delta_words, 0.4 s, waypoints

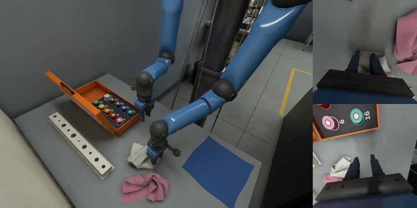R -36 583 521, 0 100 -1, 64 1 77, 34. L 29 688 348, 0 100 0, -63 0 -77, 32. Base. Camera 701, 3 69 73, 100 -4 0

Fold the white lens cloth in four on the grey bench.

R left 1 near 1 tipaway 0 L right 1 down 3 away 1 tipaway 0 close 8 B500500500
